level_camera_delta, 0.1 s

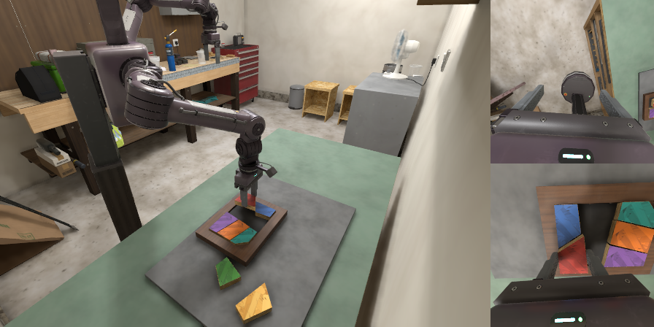R 9 563 677, 1 100 0, -53 0 -85, 54. L -171 204 1344, 0 100 0, 55 0 -83, 110. Base. Camera 638, -1 53 85, 100 1 0

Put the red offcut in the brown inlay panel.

R499502500500499500492 L500500500500500500500 B500500500
